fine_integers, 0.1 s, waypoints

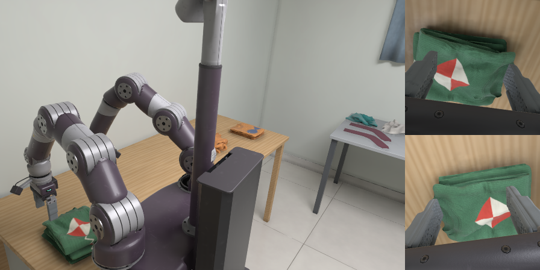R 465 -106 183, 1 0 -100, -98 19 -1, 87. L 506 93 181, 0 0 -100, 98 -19 0, 91. Base. Camera -390 627 920, 43 -80 -41, -86 -50 7
46480,-10578,18317,-19970,24213,-85,8700,50643,9264,18127,-24191,-20011,37,9060,0,0,0

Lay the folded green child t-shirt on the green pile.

46993,-9520,16125,-19986,24206,-135,8300,50908,8147,15931,-24186,-20015,-5,8360,6,43,0
